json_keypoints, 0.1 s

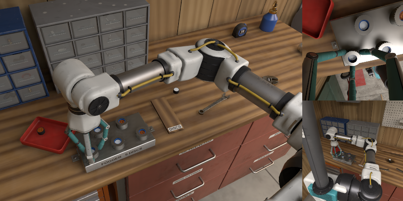R 501 199 53, 0 0 -100, -78 -63 0, 38, tips 0 -26 200, 22 13 200, -22 12 200. Camera 64 313 725, 56 -42 -72, -57 -82 4
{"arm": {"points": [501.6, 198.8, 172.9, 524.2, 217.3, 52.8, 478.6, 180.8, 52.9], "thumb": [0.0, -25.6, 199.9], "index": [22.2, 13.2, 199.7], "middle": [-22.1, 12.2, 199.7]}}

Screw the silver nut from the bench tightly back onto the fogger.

{"arm": {"points": [502.2, 198.7, 173.0, 518.3, 211.0, 53.0, 485.5, 187.0, 53.0], "thumb": [0.0, -9.6, 194.8], "index": [5.2, 2.2, 193.7], "middle": [-5.1, 3.2, 193.7]}}
